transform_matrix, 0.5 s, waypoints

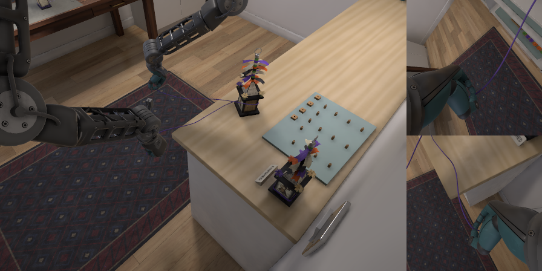R 85 -153 876, -67 -20 -72, 58 47 -67, 0, tips 18 37 106, 19 50 107, 7 45 63, -11 43 55. L -195 79 812, -16 -50 -85, 23 -86 46, 0, tips 17 -39 105, 20 -48 106, 7 -45 63, -10 -43 56. Base. Camera 603 -383 1612, -44 44 -79, 70 72 1
right matrix: -0.467 0.578 -0.669 0.085 0.862 0.466 -0.200 -0.153 0.196 -0.670 -0.716 0.876; gripper: 0.000; thumb: 0.018 0.037 0.106; index: 0.019 0.050 0.107; middle: 0.007 0.045 0.063; ring: -0.011 0.043 0.055
left matrix: 0.959 0.234 -0.162 -0.195 0.124 -0.855 -0.503 0.079 -0.256 0.462 -0.849 0.812; gripper: 0.000; thumb: 0.017 -0.039 0.105; index: 0.020 -0.048 0.106; middle: 0.007 -0.045 0.063; ring: -0.010 -0.043 0.056
base: 0.000 0.000 0.000

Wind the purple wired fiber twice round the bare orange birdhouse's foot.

right matrix: -0.420 0.554 -0.719 0.072 0.884 0.429 -0.186 -0.149 0.205 -0.714 -0.670 0.882; thumb: 0.019 0.046 0.101; index: 0.021 0.041 0.102
left matrix: 0.965 0.232 -0.126 -0.188 0.135 -0.843 -0.521 0.066 -0.227 0.486 -0.844 0.786; gripper: 0.001; thumb: 0.018 -0.047 0.101; index: 0.021 -0.041 0.102
base: 0.000 -0.001 0.000
